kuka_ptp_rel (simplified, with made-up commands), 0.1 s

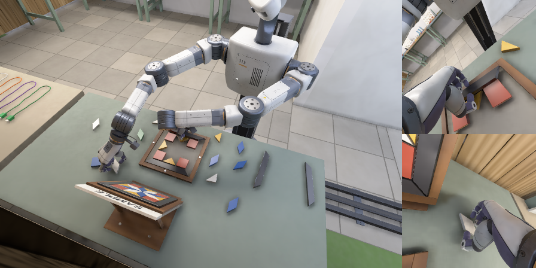R joints 81 29 -79 50 56 -61 42, 785 -294 5, 0 0 -100, 96 -27 0, 22, tips 16 21 106, 17 73 107, 6 44 75, -10 40 66, -21 39 60. L joints 86 -17 -89 37 119 -105 -113, 487 -141 21, 0 0 -100, 99 15 0, 10, tips 17 -29 106, 17 -64 109, 6 -45 63, -10 -42 56, -22 -42 51. Torso joints 608. Base. Camera 972 234 786, -54 -31 -78, -53 85 3

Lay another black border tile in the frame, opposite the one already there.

L: PTP_REL {A1 0.15, A2 -0.06, A3 0.10, A4 -0.12, A5 0.05, A6 -0.16, A7 0.02}
L: GRIP(0.0)
